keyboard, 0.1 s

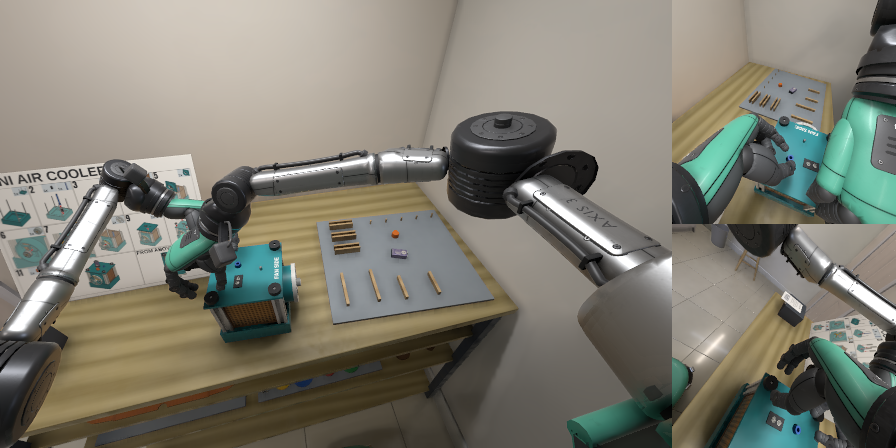R -238 418 279, 0 100 0, -98 0 -20, 32, tips 15 23 125, 24 70 125, 6 70 125, -10 40 66, -21 39 59. L -226 413 369, 43 74 -52, -70 -9 -71, 6, tips 15 -32 125, 16 -63 125, 7 -43 74, -9 -40 66, -22 -39 59. Base. Head -14 41. Camera 608, 0 68 73, 100 -1 0

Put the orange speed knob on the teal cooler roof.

R> s1
